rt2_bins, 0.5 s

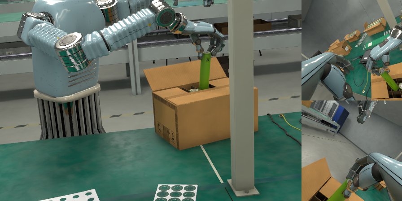R 599 107 272, -5 17 -98, 36 92 14, 26, tips 17 69 128, 25 111 127, 6 112 127, -11 106 123, -28 109 106. L 491 197 425, 0 0 -100, -100 0 0, 108, tips 16 -23 126, 25 -155 127, 6 -155 127, -11 -156 122, -28 -156 103. Camera 1466 -1260 631, -60 74 -30, 79 61 -7

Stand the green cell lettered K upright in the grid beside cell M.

0 122 127 127 130 121 127 228 128 128 128 128 128 128 128 128 128 128 128 128 128 128 128 128 128 128 128 128 128 0 128 128 128 128 128 128 128 128 128 128 128 128 128 128 128
